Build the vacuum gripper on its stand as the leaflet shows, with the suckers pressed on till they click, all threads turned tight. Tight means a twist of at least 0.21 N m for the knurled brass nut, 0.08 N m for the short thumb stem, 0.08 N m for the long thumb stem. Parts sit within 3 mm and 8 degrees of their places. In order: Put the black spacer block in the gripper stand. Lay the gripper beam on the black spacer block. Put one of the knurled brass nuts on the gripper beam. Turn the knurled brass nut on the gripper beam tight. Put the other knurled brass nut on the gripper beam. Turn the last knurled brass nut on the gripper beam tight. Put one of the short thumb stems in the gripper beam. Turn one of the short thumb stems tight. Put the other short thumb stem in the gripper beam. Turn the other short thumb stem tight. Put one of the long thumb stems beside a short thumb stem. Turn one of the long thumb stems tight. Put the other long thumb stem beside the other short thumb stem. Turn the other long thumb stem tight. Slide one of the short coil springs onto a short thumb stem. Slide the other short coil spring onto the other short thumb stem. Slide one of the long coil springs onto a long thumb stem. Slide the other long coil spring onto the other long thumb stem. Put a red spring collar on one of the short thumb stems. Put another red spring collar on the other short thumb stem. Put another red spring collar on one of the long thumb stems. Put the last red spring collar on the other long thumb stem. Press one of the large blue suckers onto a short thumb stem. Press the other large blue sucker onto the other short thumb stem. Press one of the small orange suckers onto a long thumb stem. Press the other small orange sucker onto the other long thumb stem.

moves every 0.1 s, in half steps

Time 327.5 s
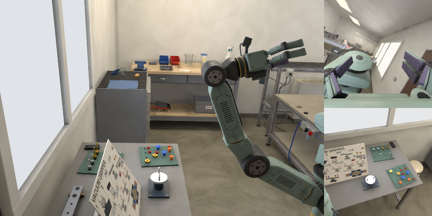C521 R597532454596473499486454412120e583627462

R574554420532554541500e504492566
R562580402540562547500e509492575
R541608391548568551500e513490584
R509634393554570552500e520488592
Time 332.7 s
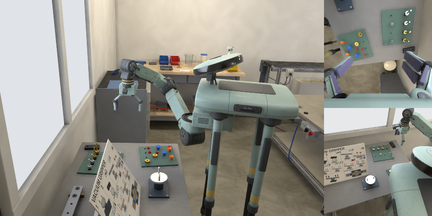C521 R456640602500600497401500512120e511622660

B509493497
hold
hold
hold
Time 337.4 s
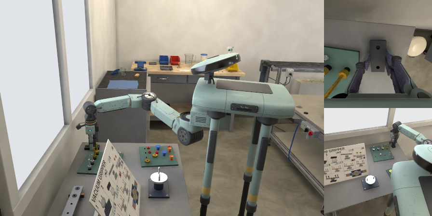C521 R398709623500600500488500599037e482645655

R500500500500500500490
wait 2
R500488500
R500470500500498500500
R506442495500492500500
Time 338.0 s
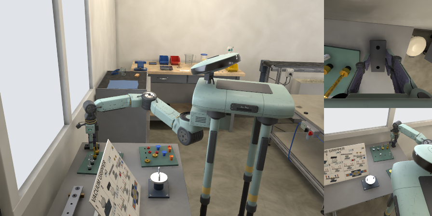C521 R398707623500600500488500599037e482644655

R516420488500486500500
R535406470500476500500
R552406453500470500500
R568414435500466500500e526470507
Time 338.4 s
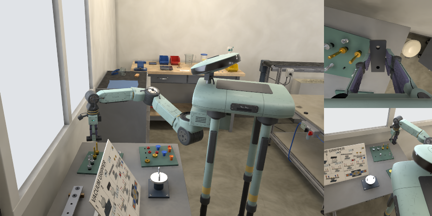C521 R404689618499600500473500596037e487635655

R581424425500464497500e523482510
R587438420500464497500e522482508
R590450418500464497500
R593460415498464497500
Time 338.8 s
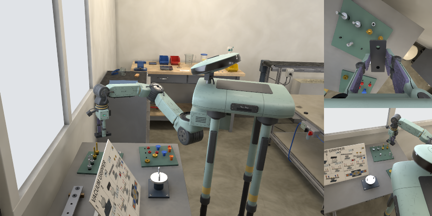C521 R422675602499600501449499586037e492630657

R597464413498464497500
R600470410499464498500
R600478410500466497500e483508491
R601482409500464497500e469516487
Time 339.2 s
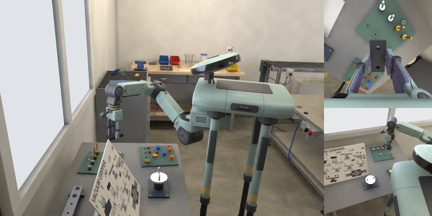C521 R442668584499600501429499571037e493627656

R600486407499464498500e468506477
R598490409499464498500e474488467
R600492410498464497500
R600496410499464496500e448502447
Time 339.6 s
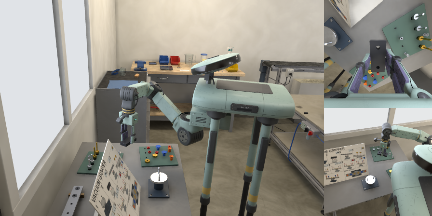C521 R463666565499600500413499550037e487626649

R600500407500464497500e435508434
R600506407499464498500e442496424
R600510407499464498500e438502409
R597516413499466498500e440506402
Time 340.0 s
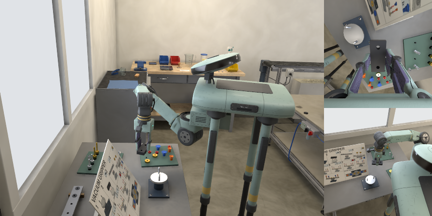C521 R481666549499600501404499529037e475626634

R590524418499464498500e440516397
R576528432499466498500e446526400
R560530447498470497500e461526419
R533526468498480497500
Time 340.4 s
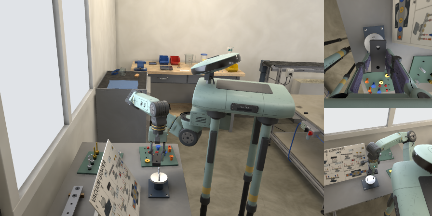C521 R499672532499600500400499503037e465629614

R518524483499486498500
R508514494
hold
hold
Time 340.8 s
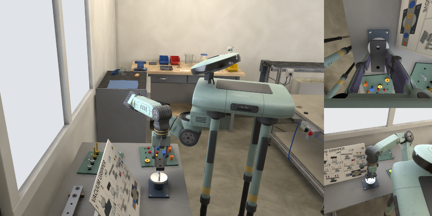C521 R502675530500600500400500496037e464630611

hold
hold
R499520498
R498538497
R499542498
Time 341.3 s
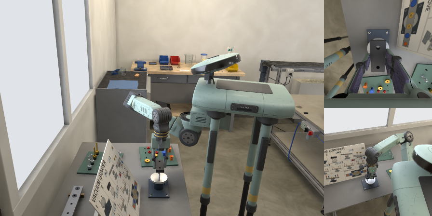C521 R502679530500600500400500497037e463632610

R499530498
R500516500
hold
hold
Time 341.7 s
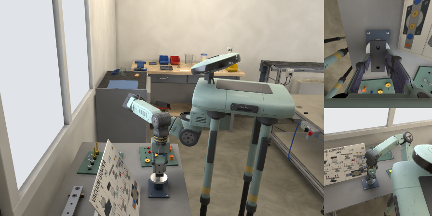C521 R501683530500600500400500497037e462633611

hold
R500518500
R500536500
R500540500
